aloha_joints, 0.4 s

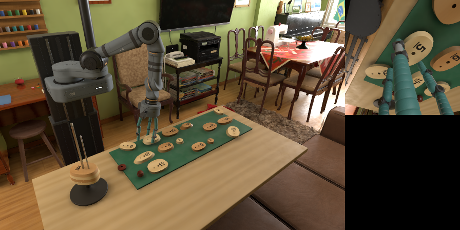R joints -39 -12 58 129 -71 9 -50, 351 248 841, 0 -21 -98, 21 96 -21, 73. Torso joints 865. Base. Camera 1218 -213 1526, -70 51 -49, 59 81 -1
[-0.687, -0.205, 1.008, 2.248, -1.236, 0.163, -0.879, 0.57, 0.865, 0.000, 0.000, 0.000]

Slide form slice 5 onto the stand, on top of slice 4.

[-0.819, 0.003, 0.901, 2.296, -0.986, 0.207, -1.233, 0.52, 0.865, 0.000, 0.000, 0.000]
